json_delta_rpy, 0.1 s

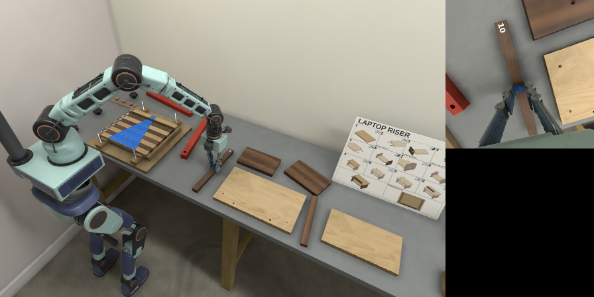R 379 -468 35, -1 -1 -100, -7 -100 1, 25. Base. Camera -403 -927 991, 64 34 -68, 48 -87 2

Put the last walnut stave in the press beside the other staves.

{"arm": {"position": {"x": -0.1, "y": -0.2, "z": 7.9}, "grip": 0.11}}
